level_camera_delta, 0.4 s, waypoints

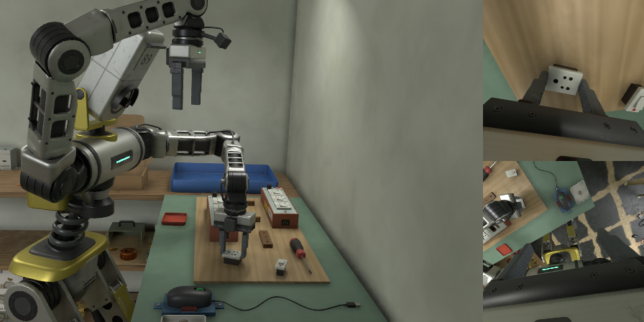R -115 99 1026, 0 100 0, -22 0 -98, 110. L 1 547 1255, 0 100 0, 95 0 -31, 53. Base. Camera 1390, 1 22 98, 100 -5 0

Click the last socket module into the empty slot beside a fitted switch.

L499437503501496500490
